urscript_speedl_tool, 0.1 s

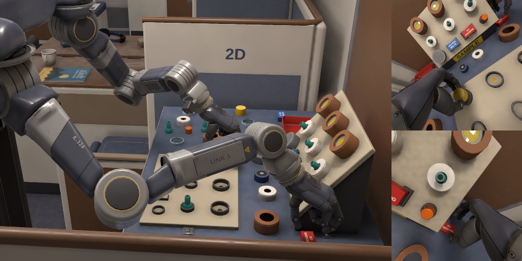R 251 643 815, 0 100 0, 99 0 -13, 42, tips 15 18 124, 24 75 125, 6 75 125, -10 40 66, -21 39 60. L 76 640 1125, 0 100 0, -100 0 7, 28, tips 14 -25 124, 24 -68 125, 6 -69 125, -10 -43 56, -22 -42 51. Base. Camera 699, 0 46 89, 100 0 0

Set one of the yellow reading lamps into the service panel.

speedl(in_tool([0.000, 0.000, 0.000, 0.00, 0.00, 0.00]), a=5) # right
rq_move(144) # right
set_thumb([0.000, 0.000, 0.000]) # right
set_index([0.000, 0.000, 0.000]) # right
set_middle([0.000, 0.000, 0.000]) # right
set_ring([0.000, 0.000, 0.000]) # right
set_little([0.000, 0.000, 0.000]) # right
speedl(in_tool([0.002, 0.002, 0.033, 0.00, 0.00, 0.00]), a=5) # left
rq_move(221) # left
set_thumb([0.000, 0.000, 0.000]) # left
set_index([0.000, 0.000, 0.000]) # left
set_middle([0.000, 0.000, 0.000]) # left
set_ring([0.000, 0.000, 0.000]) # left
set_little([0.000, 0.000, 0.000]) # left
set_base([0.000, 0.000, 0.00])
